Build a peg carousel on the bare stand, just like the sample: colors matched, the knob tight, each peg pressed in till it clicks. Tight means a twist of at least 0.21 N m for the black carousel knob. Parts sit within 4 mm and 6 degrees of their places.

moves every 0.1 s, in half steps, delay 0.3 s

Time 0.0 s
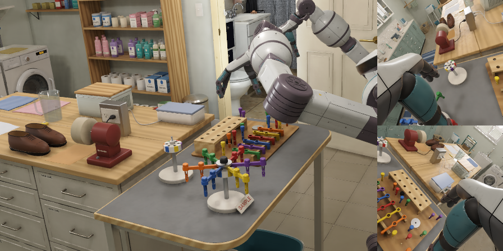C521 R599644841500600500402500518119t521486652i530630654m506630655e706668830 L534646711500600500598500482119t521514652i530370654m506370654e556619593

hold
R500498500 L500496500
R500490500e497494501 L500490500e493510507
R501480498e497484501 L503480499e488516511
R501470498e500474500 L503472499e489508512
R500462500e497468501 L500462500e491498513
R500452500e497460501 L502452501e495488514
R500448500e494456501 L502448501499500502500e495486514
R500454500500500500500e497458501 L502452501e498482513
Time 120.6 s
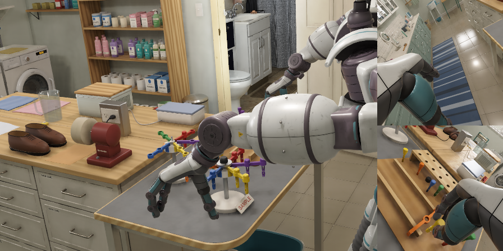C521 R587706821501600500401501514011t522540653i534571654m509573655e689583777 L476657514500600500594500465119t521514652i530370654m506370654e599588450

R396466411498490499500t501514496i499494498m500492497
R397464409499490502500
R399466408499492502500
R397466409499492502500
R398468412499492502500
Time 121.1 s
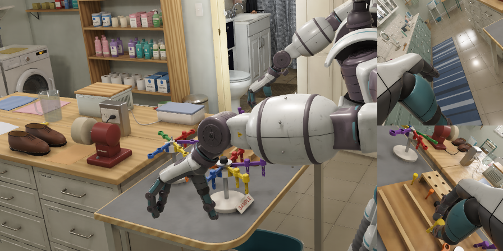C521 R563696800502600500400502506011t522540653i534570654m509573655e682579780 L476657514500600500594500465119t521514652i530370654m506370654e599588450

R403468418499492502500
R407468421501492503500
R406468418502492501500
R401468412500492500500
R396466408500492500500
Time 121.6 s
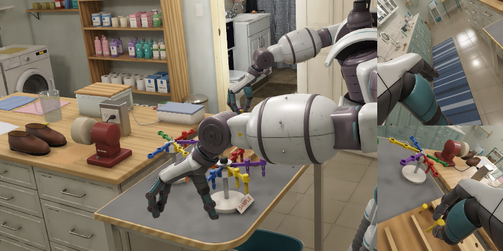C521 R538688777501600499400501499010t522541653i534570654m510573655e676608783 L476657514500600500594500465119t521514652i530370654m506370654e599588450

R396466408500490500500
R396466408500490500500
R396468408500490500500
R396472408502492501500
R399476408502492501500m499491496
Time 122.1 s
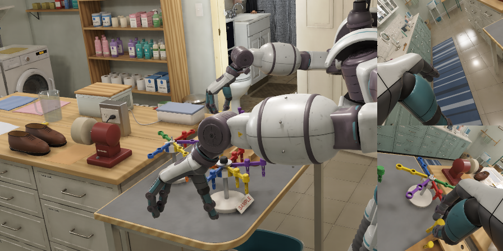C521 R512679755501600499400501491010t522541653i534570654m510573655e651644780 L476657514500600500594500465119t521514652i530370654m506370654e599588450

R397484406502492501500
R397494406500490500500
R397502409499490502500
R404510414499492502500
R423512429501494503500
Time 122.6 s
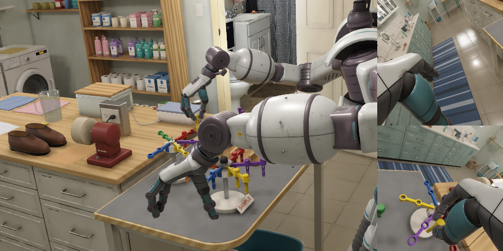C521 R486673731501600500401501484010t522540653i534570654m509573655e616657770 L476657514500600500594500465119t521514652i530370654m506370654e599588450

R447510451501496503500
R473506476
R490502493
R500502500
hold
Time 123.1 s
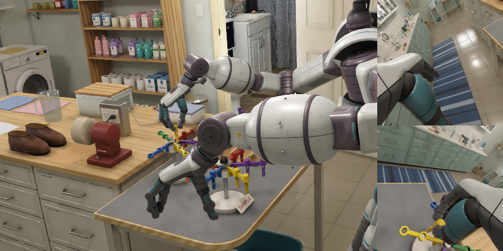C521 R466676714501600500402501478010t522540653i534570654m509573655e591661758 L475658514500600500594500465119t521514652i530370654m506370654e599588450

hold
R504506501503500502500
R513512499505500506500
R522522500509500508500
R524528500508500510500
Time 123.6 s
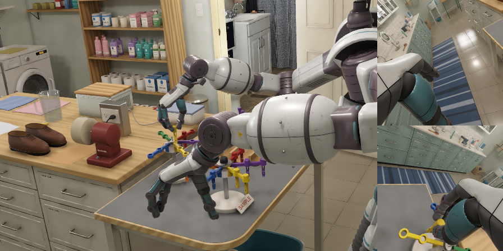C521 R465676713500600500402500478010t522540653i534570654m509573655e590661757 L476657514500600500594500465119t521514652i530370654m506370654e599588450

R516538501506500509500
R506546502
R500556500
R499562502
R500554500
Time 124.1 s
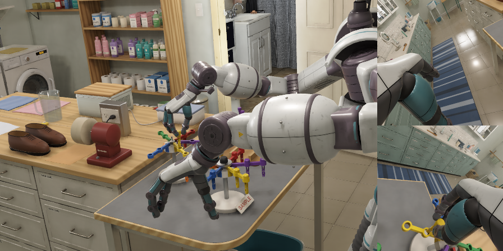C521 R469683714493600506403494478010t522540653i534570654m509573655e597665758 L476657514500600500594500465119t521514652i530370654m506370654e599588450

R499534502
R500514500
hold
R500500500
hold
